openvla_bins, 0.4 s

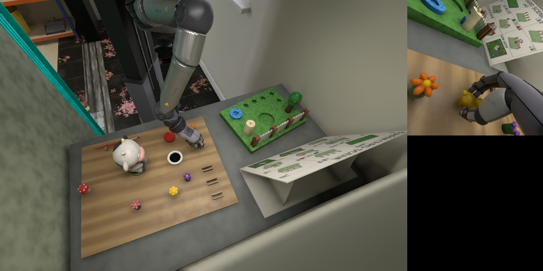R -40 33 769, 0 54 84, 93 32 -20, 27, tips 13 19 105, 20 59 105, 6 59 105, -8 34 56. Base. Camera 702, 1 -54 -84

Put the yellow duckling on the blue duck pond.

128 128 128 128 128 128 26 128 127 128 128 129 128 128 124 128 128 128 128 128 128 128
